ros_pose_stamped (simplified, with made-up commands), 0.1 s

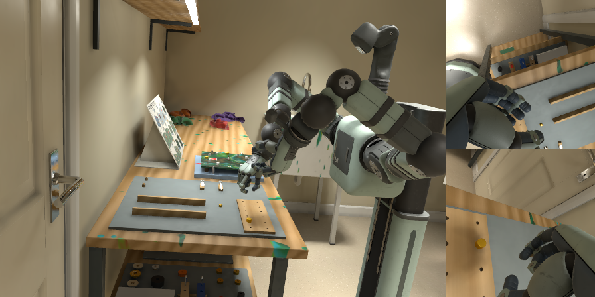R 441 99 90, 0 0 -100, 73 68 0, 15, tips 14 20 90, 14 58 91, 5 37 62, -8 34 55. L 473 336 267, 56 -79 -24, 14 -19 97, 25, tips 12 -21 105, 18 -58 106, 4 -58 106, -10 -58 102. Base. Camera 622 1201 500, -8 -97 -24, -99 5 9
right_pose: {position: {x: 0.4414, y: 0.0988, z: 0.0897}, orientation: {x: 0.400, y: 0.916, z: 0.002, w: 0.001}}
right_gripper: {position: 0.0145}
right_thumb: {thumb_x: 0.0143, thumb_y: 0.0203, thumb_z: 0.0902}
right_index: {index_x: 0.0143, index_y: 0.0584, index_z: 0.0912}
right_middle: {middle_x: 0.0049, middle_y: 0.0365, middle_z: 0.0619}
right_ring: {ring_x: -0.0082, ring_y: 0.0338, ring_z: 0.0552}
left_pose: {position: {x: 0.4729, y: 0.3356, z: 0.2672}, orientation: {x: 0.750, y: 0.241, z: 0.186, w: 0.587}}
left_gripper: {position: 0.0249}
left_thumb: {thumb_x: 0.0121, thumb_y: -0.0205, thumb_z: 0.1046}
left_index: {index_x: 0.0179, index_y: -0.0580, index_z: 0.1055}
left_middle: {middle_x: 0.0038, middle_y: -0.0580, middle_z: 0.1057}
left_ring: {ring_x: -0.0102, ring_y: -0.0584, ring_z: 0.1024}
base: {forward: 0.0000, left: 0.0000, turn_left: 0.000}

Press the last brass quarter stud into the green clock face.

right_pose: {position: {x: 0.4435, y: 0.1353, z: 0.0731}, orientation: {x: 0.400, y: 0.916, z: 0.003, w: 0.002}}
right_gripper: {position: 0.0149}
right_thumb: {thumb_x: 0.0140, thumb_y: 0.0196, thumb_z: 0.0902}
right_index: {index_x: 0.0142, index_y: 0.0588, index_z: 0.0910}
right_middle: {middle_x: 0.0048, middle_y: 0.0366, middle_z: 0.0614}
right_ring: {ring_x: -0.0081, ring_y: 0.0337, ring_z: 0.0552}
left_thumb: {thumb_x: 0.0122, thumb_y: -0.0203, thumb_z: 0.1046}
left_index: {index_x: 0.0184, index_y: -0.0576, index_z: 0.1055}
left_middle: {middle_x: 0.0038, middle_y: -0.0580, middle_z: 0.1056}
